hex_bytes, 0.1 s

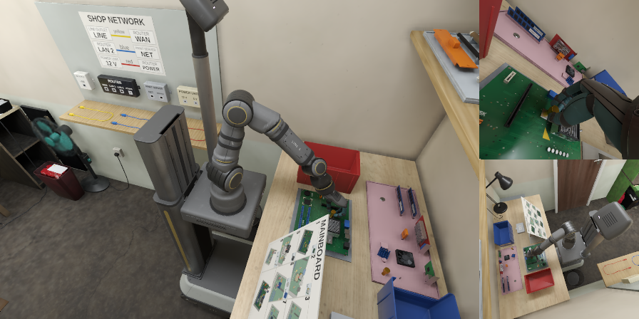R 323 768 513, 0 100 0, 83 0 -56, 11, tips 12 27 105, 20 51 106, 5 51 106. Base. Camera 839, -2 69 72, 100 3 0

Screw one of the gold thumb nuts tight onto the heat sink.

7FE8037F9802805A75FFF8108457EC7FC7DA7F680180E7EE800800800
